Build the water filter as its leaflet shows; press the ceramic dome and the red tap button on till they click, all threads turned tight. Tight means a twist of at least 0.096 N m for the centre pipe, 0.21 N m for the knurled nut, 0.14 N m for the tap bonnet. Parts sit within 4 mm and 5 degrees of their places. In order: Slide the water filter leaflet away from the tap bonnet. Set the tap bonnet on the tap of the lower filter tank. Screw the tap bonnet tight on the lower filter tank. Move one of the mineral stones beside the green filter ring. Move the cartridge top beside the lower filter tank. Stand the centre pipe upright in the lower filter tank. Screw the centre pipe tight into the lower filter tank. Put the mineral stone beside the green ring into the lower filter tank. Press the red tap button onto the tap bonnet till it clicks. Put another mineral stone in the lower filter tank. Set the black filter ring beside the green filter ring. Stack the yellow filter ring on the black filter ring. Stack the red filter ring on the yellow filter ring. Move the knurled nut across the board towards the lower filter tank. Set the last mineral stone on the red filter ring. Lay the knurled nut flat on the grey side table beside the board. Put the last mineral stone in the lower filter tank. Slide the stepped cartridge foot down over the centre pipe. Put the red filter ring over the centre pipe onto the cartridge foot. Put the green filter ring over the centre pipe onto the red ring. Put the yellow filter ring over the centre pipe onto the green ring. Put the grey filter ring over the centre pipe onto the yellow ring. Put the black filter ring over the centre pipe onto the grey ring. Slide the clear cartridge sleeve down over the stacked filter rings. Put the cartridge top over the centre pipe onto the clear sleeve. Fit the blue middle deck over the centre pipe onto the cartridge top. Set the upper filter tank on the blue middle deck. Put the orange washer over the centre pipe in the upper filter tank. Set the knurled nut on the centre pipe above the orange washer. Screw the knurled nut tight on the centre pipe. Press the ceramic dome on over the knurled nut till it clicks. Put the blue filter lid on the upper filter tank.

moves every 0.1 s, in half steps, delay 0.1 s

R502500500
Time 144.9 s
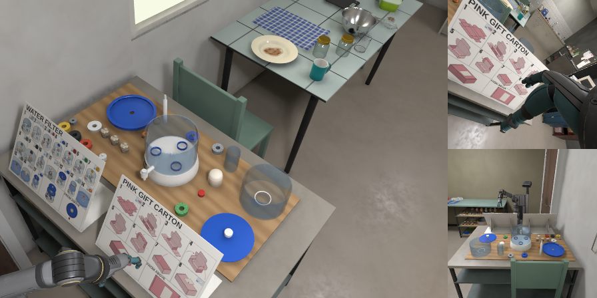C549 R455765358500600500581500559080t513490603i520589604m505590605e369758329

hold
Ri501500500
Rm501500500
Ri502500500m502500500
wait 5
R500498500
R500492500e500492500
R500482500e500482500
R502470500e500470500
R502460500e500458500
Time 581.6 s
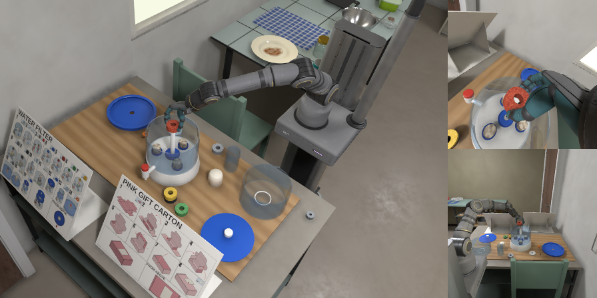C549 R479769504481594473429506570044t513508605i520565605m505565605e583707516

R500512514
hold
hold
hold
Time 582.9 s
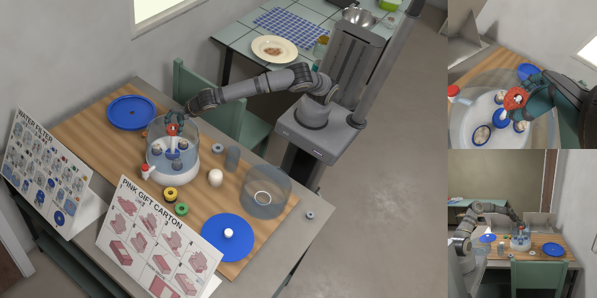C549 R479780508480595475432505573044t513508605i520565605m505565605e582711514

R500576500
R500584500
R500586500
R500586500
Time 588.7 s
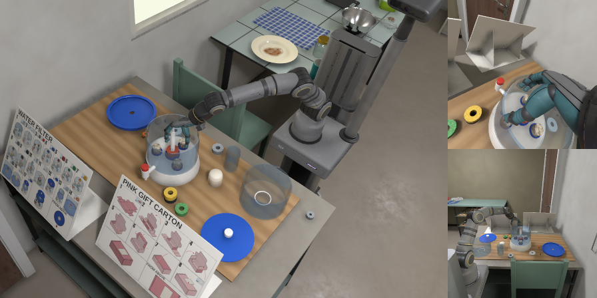C549 R484776488491595469407503536061t513502605i520576605m505576606e587723522

R512498444498462500500
R517524419498446502500
R519564407498438502500
R521594407498440502500
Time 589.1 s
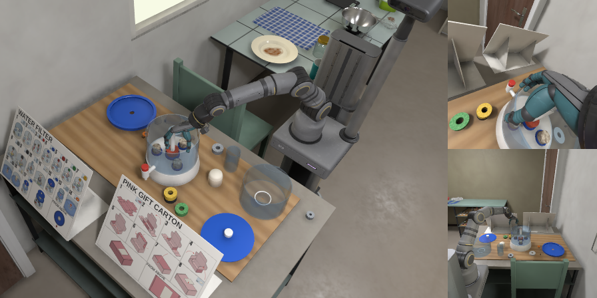C549 R485777479497595468402502517061t513502605i520576605m505576606e585723523

R520616415498444502500
R519626419498446502500
R517632423498448502500
R517630423498450502500
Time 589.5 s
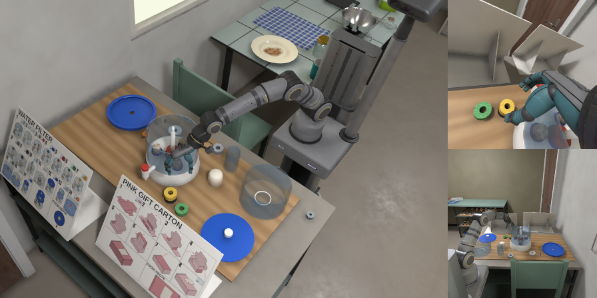C549 R489794466506595468401501486061t513502605i520576605m505576606e579729523

R516620430498454500500
R513606438498460500500
R510584452498468500500
R508562465498476500500
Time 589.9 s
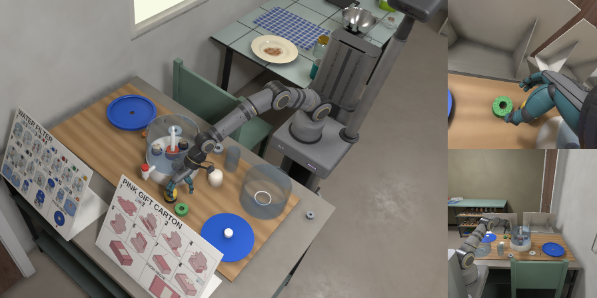C549 R491813455513595470407501463061t513502605i520576605m505576606e570740522

R506538479
hold
R500506496498498500500
hold
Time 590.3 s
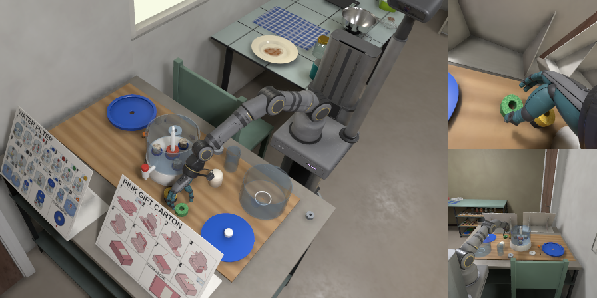C549 R492819451515594471411501455061t513502605i520576605m505576606e567747522

hold
hold
R500508500
R502520500500500502500
R502530500
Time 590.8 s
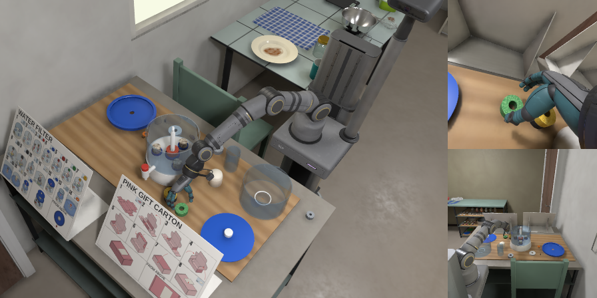C549 R492819451515594470411500455061t513502605i520576605m505576606e566748522

R502536500
R500540500
R500540500
R500530500
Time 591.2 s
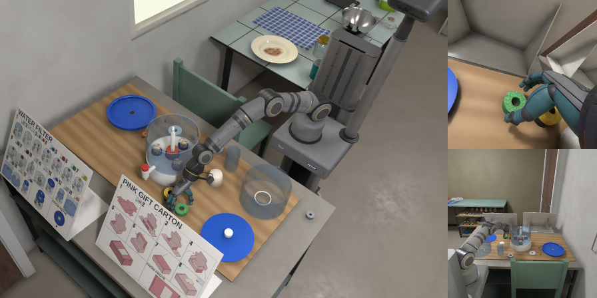C549 R492825451515594470411500455061t513502605i520576605m505576606e565750522

hold
hold
hold
hold
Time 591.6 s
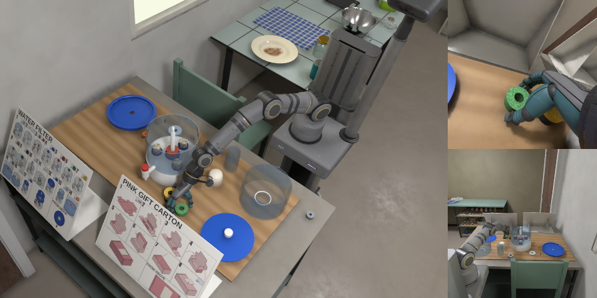C549 R492829451515594470411500455061t513502605i520576605m505576606e565752521

Rt500502500i500498500m500497500
Rt500505500i500496500m500495500
Ri500496500
Rt500504500i500496500m500495500
Rt500504500i500495500m500495500
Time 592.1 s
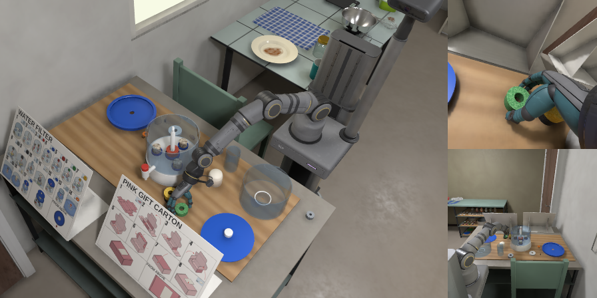C549 R492829451515594470411500455053t513506605i520572605m505572606e565752521

Rt500504500m500495500
Rt500504500i500495500m500495500
Rt500499500i500495500m500499500
Ri500500499
Rt500505500i500499500m500497499
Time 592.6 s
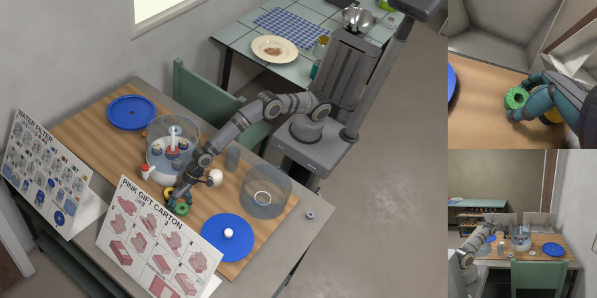C549 R492829451515594470411500455046t513508605i520567606m505567606e565752521

Rt500511499i500498500m500495499
Rt500513499i499496500m500494499
hold
Rt501512499i499494499m500492498
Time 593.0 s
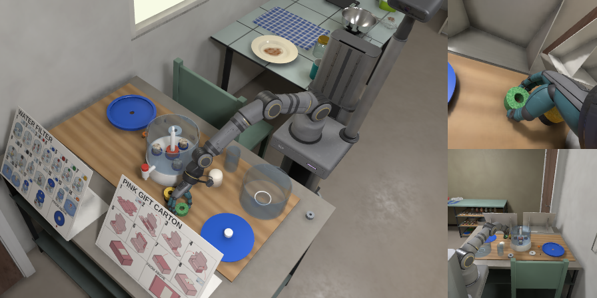C549 R492829451515594470411500455044t513510605i520567605m505567606e565752521

hold
hold
R500478502
R500456502
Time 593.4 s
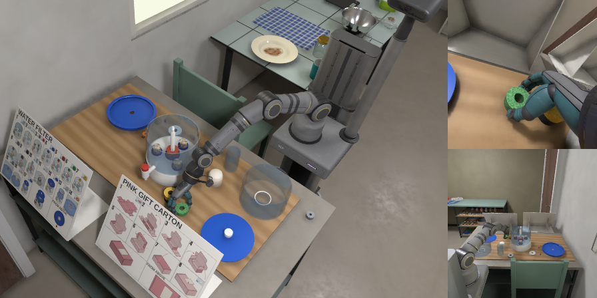C549 R492829451515594470411500455044t513510605i520566605m505566605e565752521

R497426510
R494404521
R490384537500502500500
R488374550
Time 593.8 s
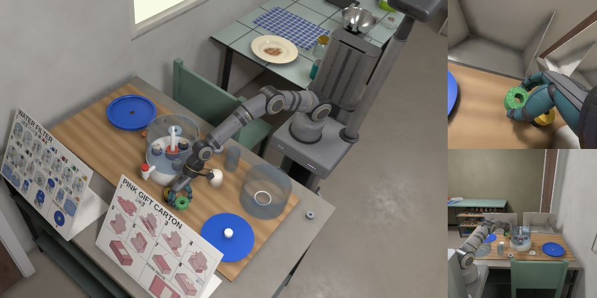C549 R492818453514594470411499455044t513510605i520566605m505566605e566747523

R485370560500504500500
R483370564
R482370569
R482372571500502498500
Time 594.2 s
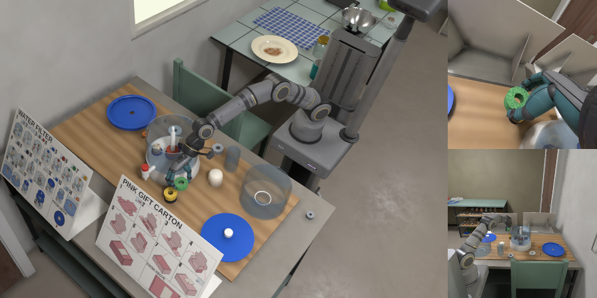C549 R489798462514594470410499457044t513510605i520566605m505566605e570736528

R481378577500504498500
R478388585
R474410602500504500500
R469430616500504500500
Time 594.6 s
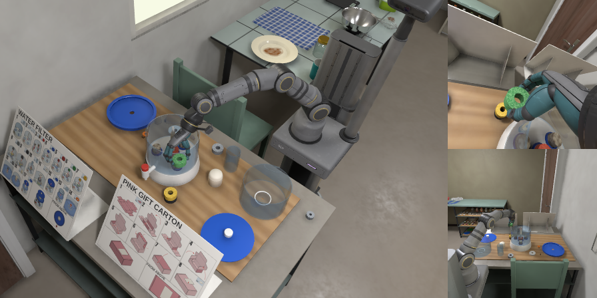C549 R486779474514594469409500458044t513510605i520566605m505566605e573730534

R467444629500506500500
R467454633500506500500
R470466624502506500500
R473480610
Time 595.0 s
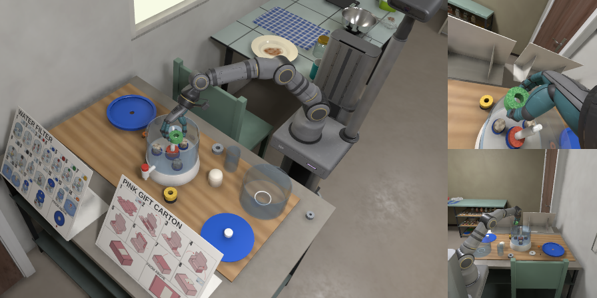C549 R482770494513594469408500461044t513510605i520566605m505566605e574727542

R479500581500504500500
R486516556
R493516529500502500500
R497512512
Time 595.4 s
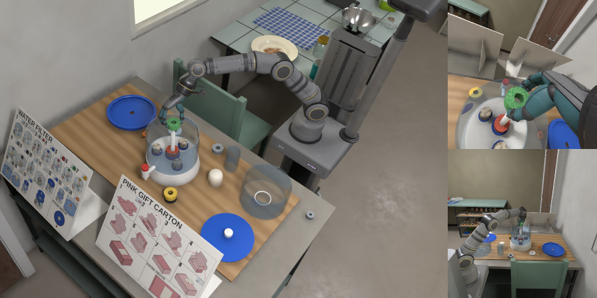C549 R479770507512594469407500463044t513510605i520566605m505566605e573727548

Rt499512499i500495500m500494499
hold
hold
hold
